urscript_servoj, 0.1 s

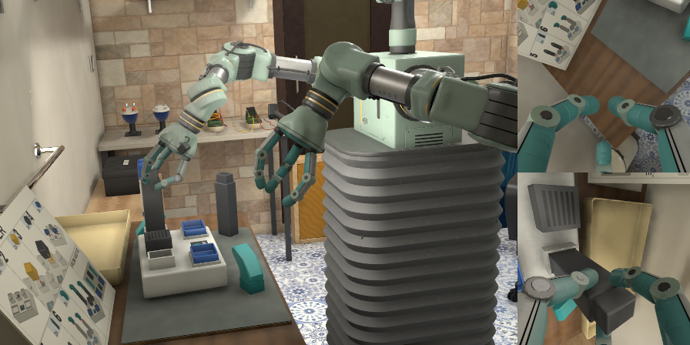R joints 103 7 -108 84 -135 79 -91, 653 24 997, 60 3 -80, 73 -44 53, 39, tips 0 -15 146, 13 8 146, -45 26 146. L joints 97 83 -78 134 -136 99 -96, 443 388 1064, 59 3 -81, -36 -88 -30, 37, tips 0 14 147, 12 -7 147, -45 -26 147. Torso joints 349. Base. Camera 615 1320 1334, -16 -96 -25, -98 18 -5
servoj([1.8039, 0.1297, -1.8837, 1.4646, -2.3540, 1.3704, -1.5967]) # right
rq_move(185) # right
set_thumb([0.000, -0.015, 0.146]) # right
set_index([0.013, 0.008, 0.146]) # right
set_middle([-0.045, 0.026, 0.146]) # right
servoj([1.7012, 1.4403, -1.3689, 2.3407, -2.3731, 1.7233, -1.6675]) # left
rq_move(188) # left
set_thumb([0.000, 0.014, 0.147]) # left
set_index([0.012, -0.007, 0.147]) # left
set_middle([-0.045, -0.026, 0.147]) # left
set_torso([0.349])
set_base([0.000, 0.000, 0.0000])

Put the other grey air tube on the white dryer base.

servoj([1.8497, 0.1481, -1.8437, 1.4909, -2.3283, 1.4241, -1.6342]) # right
set_index([0.012, 0.007, 0.146]) # right
set_middle([-0.046, 0.026, 0.146]) # right
servoj([1.7372, 1.2946, -1.4241, 2.3528, -2.3861, 1.7176, -1.6470]) # left
set_thumb([0.000, 0.015, 0.147]) # left
set_index([0.013, -0.007, 0.147]) # left
set_base([0.000, 0.000, 0.0003])
